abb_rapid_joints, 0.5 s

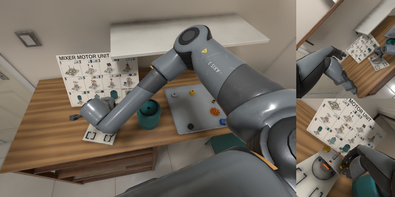R joints 86 28 -108 110 43 -80 132, 492 44 1026, 1 -1 -100, 96 -29 1, 12, tips 13 35 122, 25 67 124, 6 60 122, -14 43 57. L joints 16 88 43 124 109 -104 25, 389 325 1487, 0 1 -100, -94 34 0, 96, tips 17 13 122, 29 -106 123, 6 -107 125, -18 -107 121. Torso joints 844. Base. Head -20 54. Camera 118 -27 1589, 56 -20 -80, -34 -94 0
T_ROB_R: MoveAbsJ [85.5,27.6,-107.9,110.0,43.0,-80.3,132.2], vmax, fine, tool0;
T_ROB_R: g_MoveTo 12.2;
T_ROB_R: Set_thumb [13.3,35.1,122.0];
T_ROB_R: Set_index [25.4,67.2,124.3];
T_ROB_R: Set_middle [5.6,60.2,122.4];
T_ROB_R: Set_ring [-13.6,43.0,56.6];
T_ROB_L: MoveAbsJ [16.4,88.3,42.7,124.3,109.5,-103.7,25.3], vmax, fine, tool0;
T_ROB_L: g_MoveTo 96.0;
T_ROB_L: Set_thumb [16.9,12.7,121.9];
T_ROB_L: Set_index [29.1,-106.0,123.5];
T_ROB_L: Set_middle [5.6,-106.9,124.6];
T_ROB_L: Set_ring [-18.0,-107.0,121.0];
Set_torso [843.6];
Set_base [0.0,0.0,0.0];
Set_head [-19.7,53.6];

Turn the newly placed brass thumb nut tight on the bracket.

T_ROB_R: MoveAbsJ [83.3,20.8,-102.4,102.0,54.1,-91.8,144.8], vmax, fine, tool0;
T_ROB_R: g_MoveTo 0.4;
T_ROB_R: Set_thumb [25.8,73.6,101.2];
T_ROB_R: Set_index [23.4,44.0,115.5];
T_ROB_R: Set_middle [5.6,45.6,114.7];
T_ROB_R: Set_ring [-13.5,43.1,56.7];
T_ROB_L: MoveAbsJ [16.2,88.1,42.6,124.2,109.3,-103.6,25.0], vmax, fine, tool0;
